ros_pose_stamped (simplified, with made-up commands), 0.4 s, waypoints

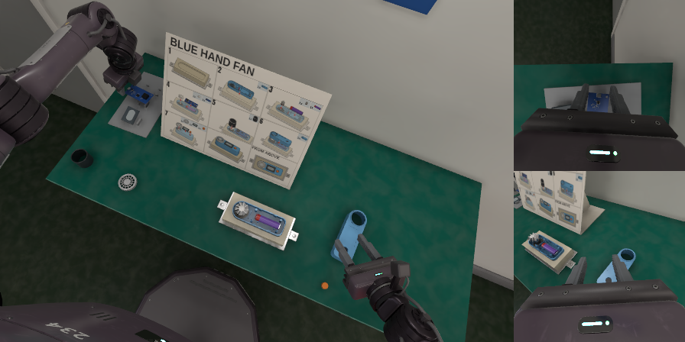R 414 -292 118, 67 47 -57, 58 -82 0, 48. L 626 460 46, 4 34 -94, 99 -12 1, 39. Base. Camera 227 -87 776, 38 9 -92, 38 -92 6
right_pose: {position: {x: 0.4144, y: -0.2918, z: 0.1184}, orientation: {x: -0.845, y: -0.266, z: -0.441, w: 0.141}}
right_gripper: {position: 0.0476}
left_pose: {position: {x: 0.6259, y: 0.4602, z: 0.0458}, orientation: {x: -0.736, y: -0.655, z: -0.131, w: 0.113}}
left_gripper: {position: 0.0391}
base: {forward: 0.0000, left: 0.0000, turn_left: 0.000}

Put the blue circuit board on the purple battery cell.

right_pose: {position: {x: 0.4140, y: -0.2914, z: 0.1187}, orientation: {x: -0.845, y: -0.266, z: -0.442, w: 0.142}}
left_pose: {position: {x: 0.6003, y: 0.4407, z: 0.1013}, orientation: {x: -0.769, y: -0.615, z: -0.139, w: 0.106}}
left_gripper: {position: 0.0346}
base: {forward: 0.0001, left: 0.0001, turn_left: 0.001}
